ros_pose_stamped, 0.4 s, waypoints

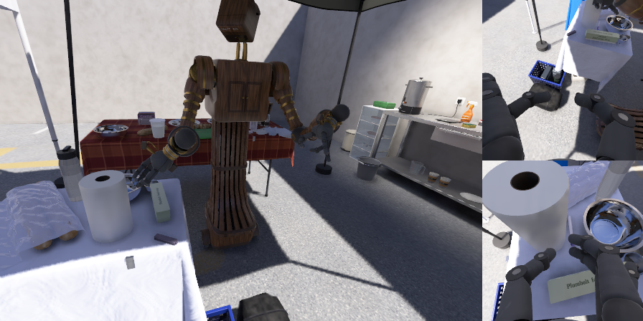R 545 -523 170, -6 -72 -69, -100 2 6, 20, tips 0 -20 145, 23 18 147, 0 18 147, -23 102 129. L 599 133 278, 21 -76 -62, -97 -26 0, 34, tips 0 27 129, 23 -101 130, 0 -25 131, -23 -101 130. Camera 1336 -409 581, -87 30 -39, 30 95 6
right_pose: {position: {x: 0.5445, y: -0.5227, z: 0.1697}, orientation: {x: 0.651, y: -0.650, z: 0.255, w: 0.299}}
right_gripper: {position: 0.0203}
right_thumb: {thumb_x: 0.0000, thumb_y: -0.0201, thumb_z: 0.1450}
right_index: {index_x: 0.0230, index_y: 0.0180, index_z: 0.1467}
right_middle: {middle_x: 0.0000, middle_y: 0.0180, middle_z: 0.1467}
right_ring: {ring_x: -0.0230, ring_y: 0.1024, ring_z: 0.1292}
left_pose: {position: {x: 0.5995, y: 0.1334, z: 0.2779}, orientation: {x: 0.713, y: -0.547, z: 0.348, w: 0.267}}
left_gripper: {position: 0.0338}
left_thumb: {thumb_x: 0.0000, thumb_y: 0.0267, thumb_z: 0.1293}
left_index: {index_x: 0.0230, index_y: -0.1014, index_z: 0.1303}
left_middle: {middle_x: 0.0000, middle_y: -0.0248, middle_z: 0.1307}
left_ring: {ring_x: -0.0230, ring_y: -0.1014, ring_z: 0.1303}

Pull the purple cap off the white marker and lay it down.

right_pose: {position: {x: 0.5366, y: -0.5317, z: 0.0798}, orientation: {x: 0.648, y: -0.651, z: 0.253, w: 0.304}}
right_gripper: {position: 0.0201}
right_thumb: {thumb_x: 0.0000, thumb_y: -0.0200, thumb_z: 0.1450}
right_index: {index_x: 0.0230, index_y: 0.0180, index_z: 0.1463}
right_middle: {middle_x: 0.0000, middle_y: 0.0180, middle_z: 0.1463}
right_ring: {ring_x: -0.0230, ring_y: 0.1027, ring_z: 0.1290}
left_pose: {position: {x: 0.5995, y: 0.1329, z: 0.1939}, orientation: {x: 0.712, y: -0.547, z: 0.349, w: 0.268}}
left_thumb: {thumb_x: 0.0000, thumb_y: 0.0264, thumb_z: 0.1292}
left_index: {index_x: 0.0230, index_y: -0.1029, index_z: 0.1289}
left_middle: {middle_x: 0.0000, middle_y: -0.0249, middle_z: 0.1312}
left_ring: {ring_x: -0.0230, ring_y: -0.1029, ring_z: 0.1289}
